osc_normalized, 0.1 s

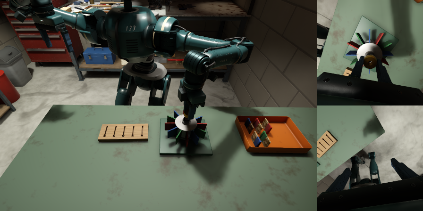R 345 -157 309, 0 0 -100, 0 -100 0, 110. L 344 422 149, 0 1 -100, 77 64 0, 33. Base. Camera 801 503 598, -67 -30 -67, -41 91 0

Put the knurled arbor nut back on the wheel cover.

[0.000, 0.000, 0.000, 0.000, 0.000, 0.000, -1.00, 0.003, -0.004, -0.010, 0.000, 0.000, 0.000, 0.64, 0.000, 0.000, 0.000]
